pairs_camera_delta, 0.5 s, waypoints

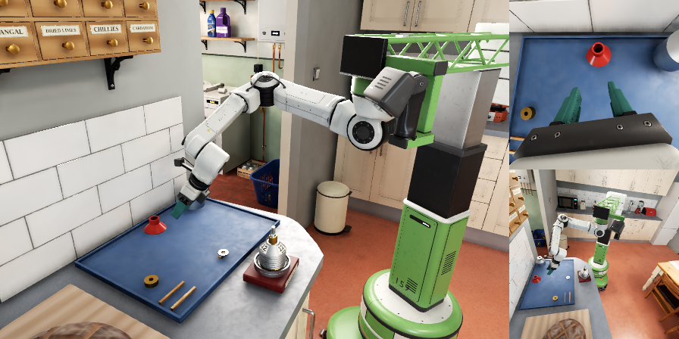R -235 127 1135, -52 70 49, 31 -38 87, 50. Base. Camera 689, 1 -92 -40

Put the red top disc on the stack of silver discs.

position x=-103 y=+5 z=+64 rotation rx=-0.1 ry=-0.2 rz=+0.2 | base forward=+0 left=+0 turn_left=+0.0
